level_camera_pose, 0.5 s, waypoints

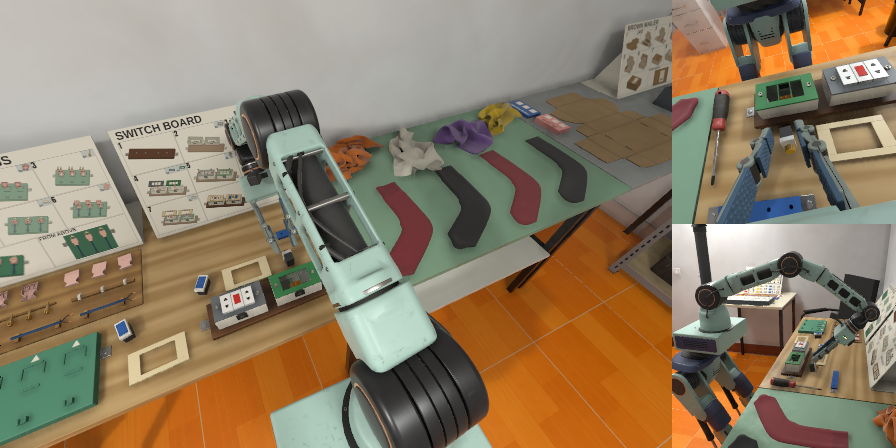R -133 611 467, 33 72 -61, -88 0 -48, 35. Base. Camera 687, 0 76 65, 100 0 0
R467653367533572439412500452035 B500500500

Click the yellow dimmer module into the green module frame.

R467665367533572439412500453035
